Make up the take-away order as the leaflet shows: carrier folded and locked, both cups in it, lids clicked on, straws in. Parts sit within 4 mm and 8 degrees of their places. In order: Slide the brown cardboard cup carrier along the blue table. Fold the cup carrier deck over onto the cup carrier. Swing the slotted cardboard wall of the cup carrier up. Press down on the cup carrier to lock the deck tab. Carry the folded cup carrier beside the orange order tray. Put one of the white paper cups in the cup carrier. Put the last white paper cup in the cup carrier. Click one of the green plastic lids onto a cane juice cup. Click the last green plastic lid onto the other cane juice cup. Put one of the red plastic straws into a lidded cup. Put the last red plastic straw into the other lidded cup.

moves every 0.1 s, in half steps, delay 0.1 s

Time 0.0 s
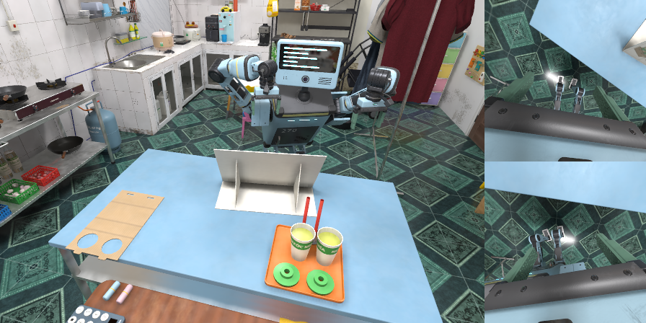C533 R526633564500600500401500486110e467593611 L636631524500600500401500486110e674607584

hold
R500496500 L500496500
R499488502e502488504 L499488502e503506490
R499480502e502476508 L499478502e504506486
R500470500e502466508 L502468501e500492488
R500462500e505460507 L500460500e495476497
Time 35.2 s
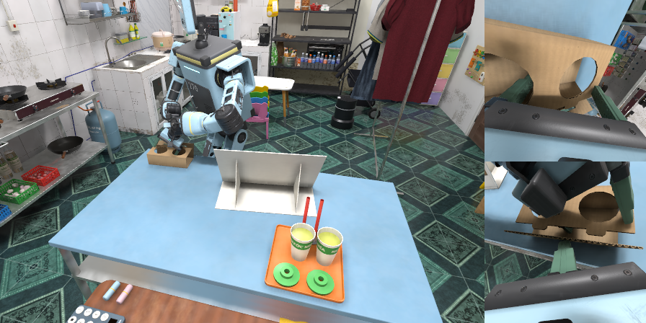C533 R407682569514567427402500482000e373674676 L394687558448584515417446516104e484616511

R493498484
R492498486
R494500487
R493500489
R494500490
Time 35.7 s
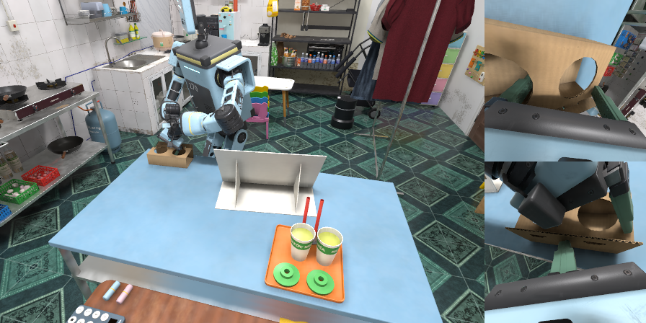C533 R406682566514567427402500482000e373673673 L394687558449584515417447517104e484616511

R494500490
hold
hold
hold
R494498510
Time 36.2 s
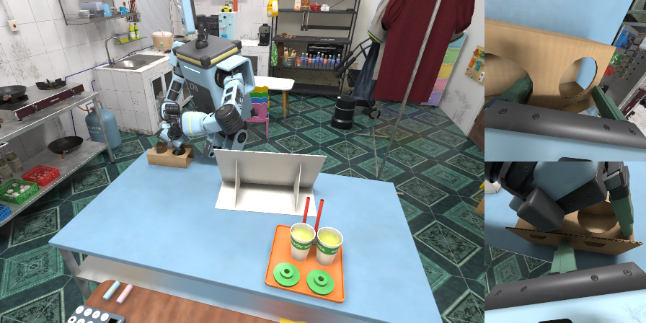C533 R406682565514567427402500482000e373673672 L394687558449585515417447517104e484616511

R490496524500502500540
R477496531502500501500 L504504498
R461496528 L504498493500500500500
R437494528504498500500 L510482490
R419494536507498500500 L521466487
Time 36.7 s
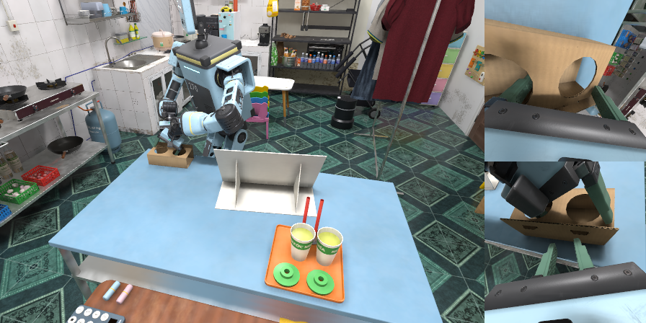C533 R399681572513568428402500482039e369672678 L395686557449584516417447517105e485616511

R410492543508498502500 L533446487
R408494544508498502500 L540434486499500497500
R411492541507498500500 L538438487497500494500
R421494537507498500500 L528454488496500486460
R440496528506498501500 L514474487494498478460e480466495
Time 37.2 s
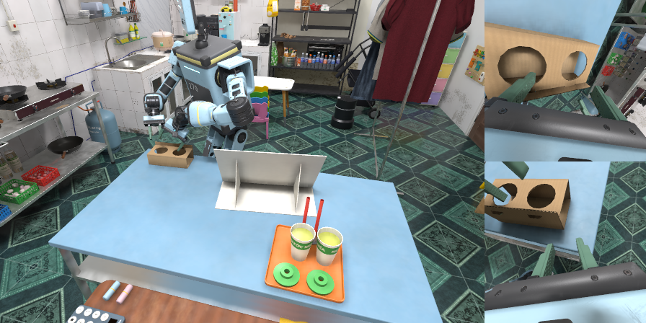C533 R375678583514573433402500480040e354663691 L404671554451586514415450517105e496608510

R459498518 L506488490490498469460e448470493
R479500509 L501496491491498464467e433478496
R494500503 L499500490491498464500
L499500490490498466500
L498500492491498467500
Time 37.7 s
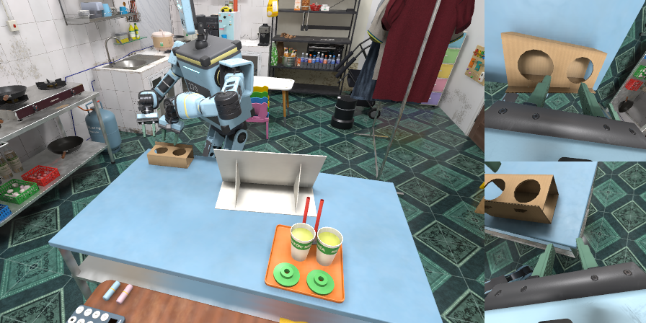C533 R368677586514574434402500479040e349659696 L405668551479597506404478518052e484601509

L498498492492498470500
L499498495492498474500
L499498497493498484500
hold
hold
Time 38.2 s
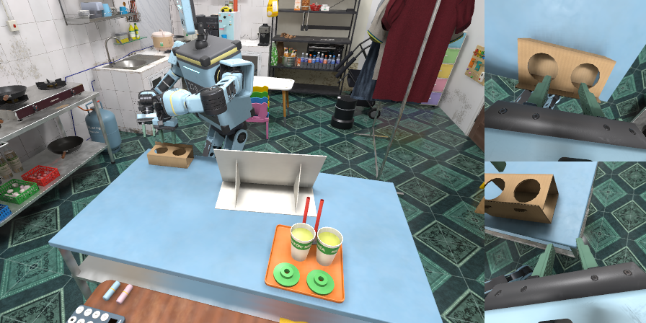C533 R368678586514574434402500479040e349659696 L404668549500600500401500517052e469597511

hold
hold
L501522498
L501544498
L499556497e495524501
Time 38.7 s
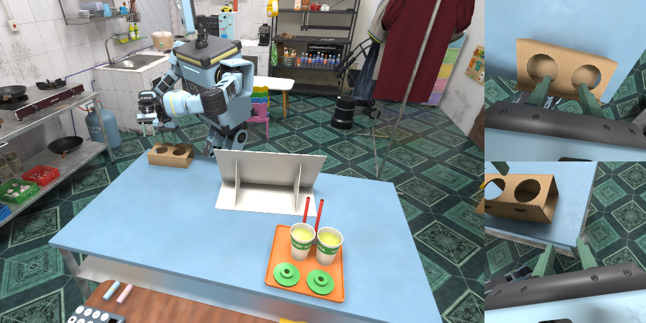C533 R368678586514574434402500479040e349659696 L405671549500600500401500517052e469598511

L499558497e494522503
L501550498
L502538501
L500520500
hold
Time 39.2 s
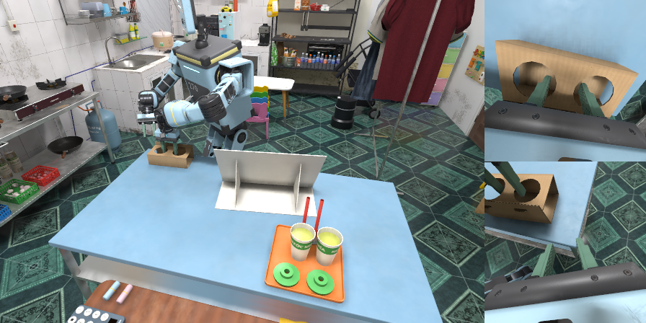C533 R368678586514574434402500479040e349659696 L405684549500600500401500517052e467605512

hold
L500500500500500500473
hold
hold
hold
hold
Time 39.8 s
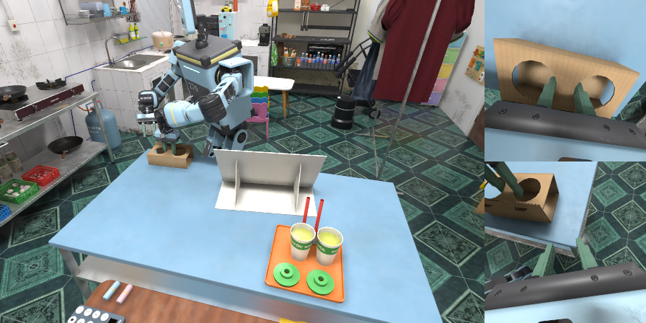C533 R368678586514574434402500479040e349659696 L405684549500600500401500517032e467605512

hold
L500480500500500500492
L500462500
L500458500
L502468501
L500482500
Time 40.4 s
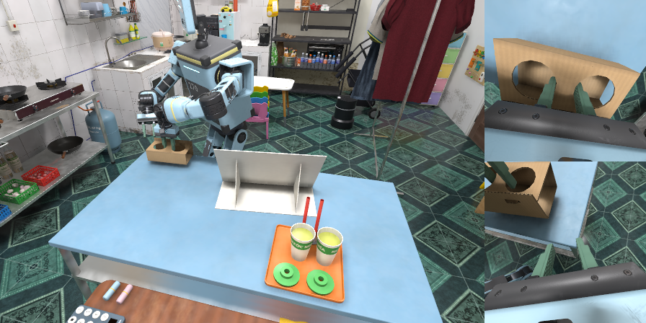C533 R368678586514574434402500479040e349659696 L405677549500600499401500517032e468602511

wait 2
L500500500
hold
B499501500
B498503500
B496505500
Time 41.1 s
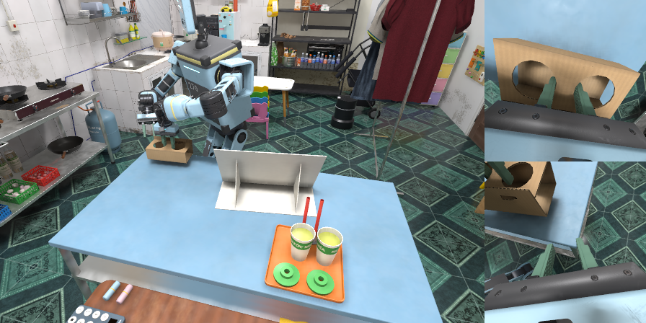C533 R368678586514574434402500479040e350659696 L405675549500600500401500517032e469601511

B494506499
B492508499
B490511499
B488513499
B487514499
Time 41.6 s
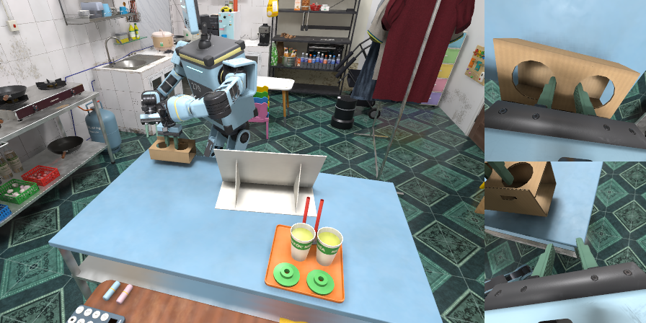C533 R373678586514574434402500479040e355659695 L410675548500600499401500517032e474601510

B486515499
B484517499
B482519498
B480521498
B479523498
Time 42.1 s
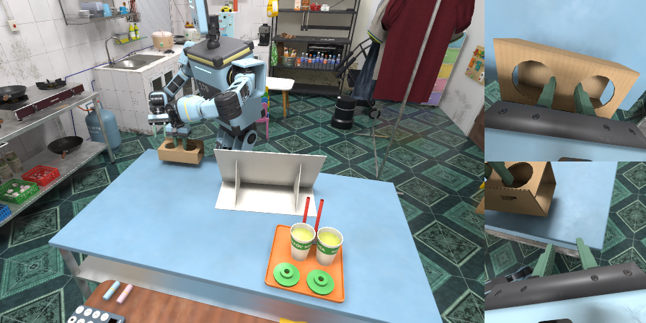C533 R385678584514574434402500480040e368659694 L421675547500600500402500518032e485601509

B478525498
B477526498
B475527498
B473528498
B472530497
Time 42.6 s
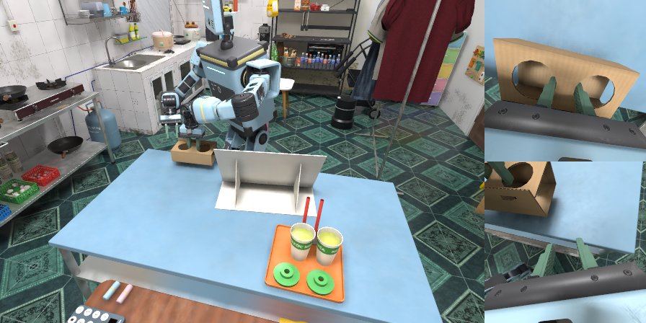C533 R403678582513574434402500481040e386659692 L439675544500600500402500518032e503601506

B472531497
B471532497
B469533498
R500500500 B468535497
B467536497
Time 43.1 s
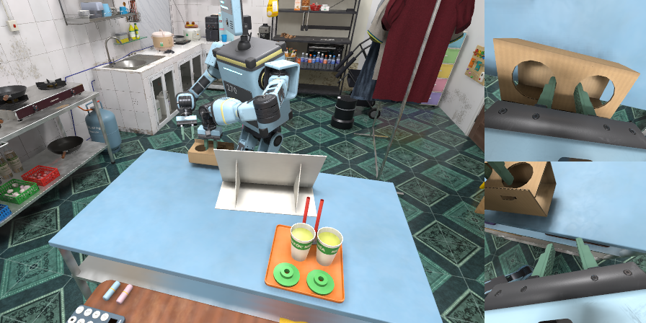C533 R426678579512574434402500482040e410659689 L462675541500600500402500519032e525601502

B467536497
B466537497
B465538497
B464538497
B464539497
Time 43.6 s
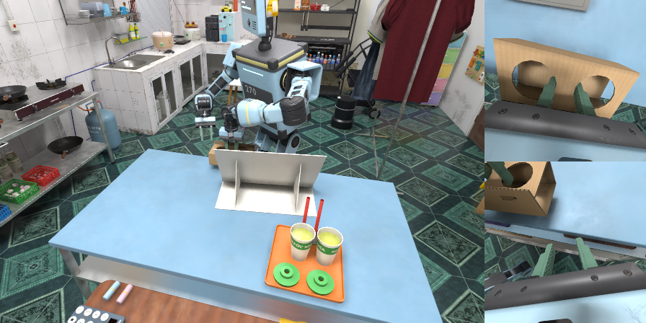C533 R452678575512574434401500483040e438659686 L488675537500600500402500521032e551601497

B464539497
B464540496
B464540496
B463540497
B463540497
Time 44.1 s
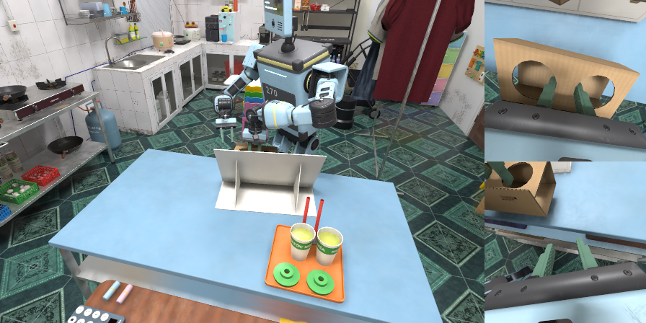C533 R481678571511574434401500484040e468659681 L516675532500600500402500522032e578601491

B463540497
B463540497
B463540497
B464540496
B464539496
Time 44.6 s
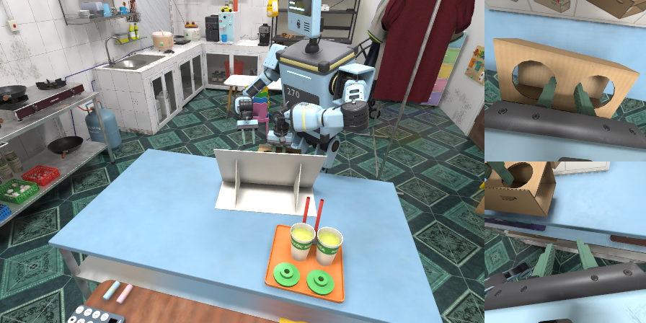C533 R510678566510574434401500485040e499659677 L545675527500600500403500523032e606601485

B464538497
B465538497
B466538497
B466537497
B467536497
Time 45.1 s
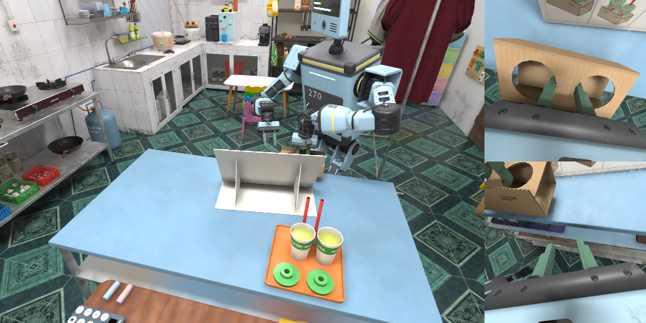C533 R538678562509574433401500487040e528659672 L572675521500600499403500524032e633601479

B468535497
B469533497
B470532497
B471532498
B472531498
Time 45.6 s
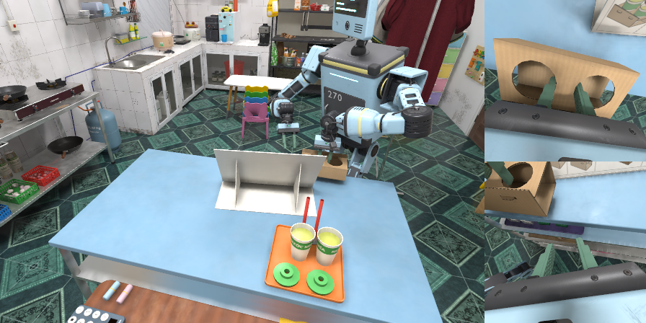C533 R563678557508574433401500488040e554659668 L596675516500600500403500525032e657601473

B473529498
B474528497
B476526497
B477525498
B478523499
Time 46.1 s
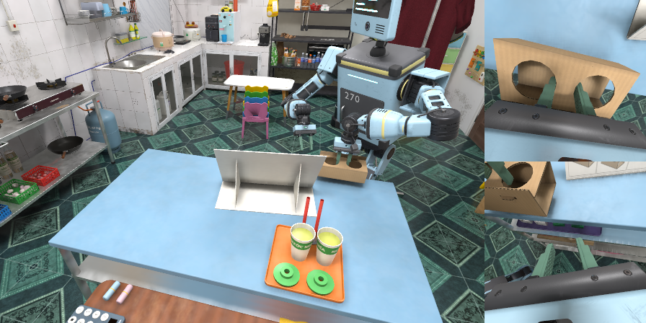C533 R583678553507574433401500489040e576659663 L617675512500600500404500526032e676601468

B480522498
B482520498
B483518498
B484516499
B486515499
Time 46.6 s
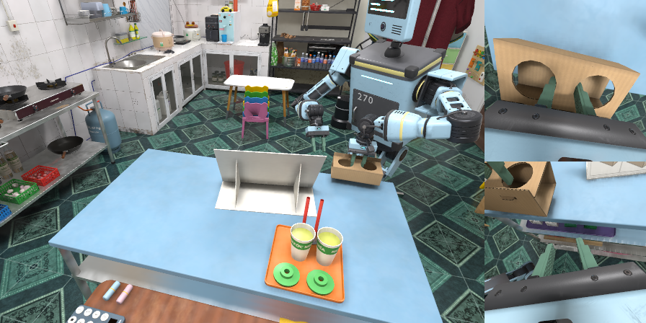C533 R599678549507574433401500489040e592659660 L631675508500600500404500527032e691601465

B488513499
B490511499
B492509499
B493508499
B495506500
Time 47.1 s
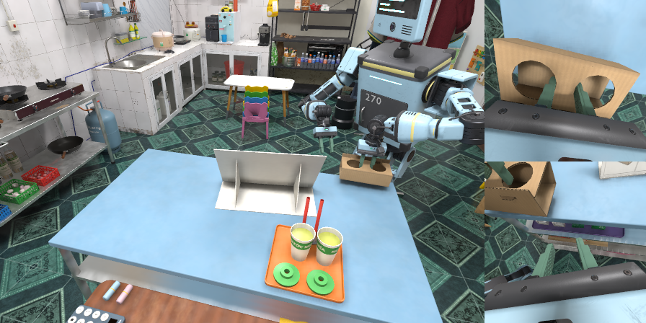C533 R607678548507574433401500490040e601659658 L640675506500600500404500527032e700601462

B497504500
hold
B498501498
B496503493
B494507486
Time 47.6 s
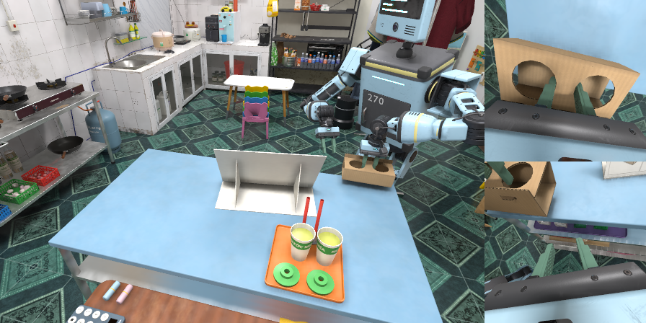C533 R610678547507574433400500490040e604659658 L642675506500600500404500528032e702601462

B491510479
B488513472
B485516466
B482519460
B480522454
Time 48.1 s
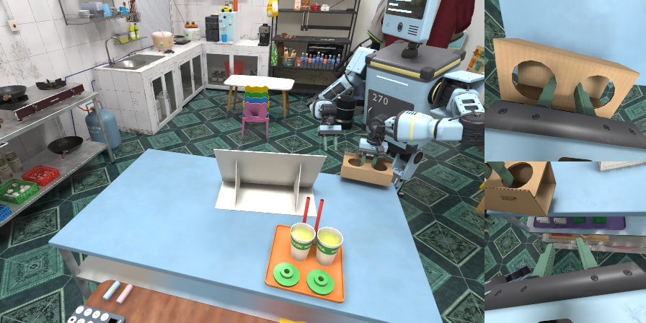C533 R613678553501574433400500499040e617659664 L642675509500600499407500536032e697601460

B478525449
B476528444
B474530439
B473532434
B471534430
